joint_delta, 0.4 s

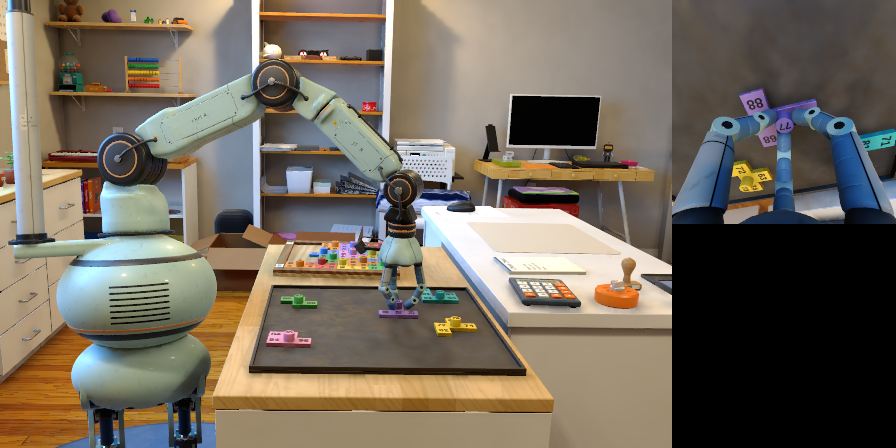R joints 118 62 76 13 48 -64, -331 -538 750, 1 0 -100, 45 -89 0, 22, tips 0 -18 147, 16 10 147, -17 10 146. Torso joints 190. Base. Camera -1521 -6 1197, 93 -30 -21, -30 -95 2

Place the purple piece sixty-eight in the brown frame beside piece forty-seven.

R501494501499504501494t500504499i497498499m503499500
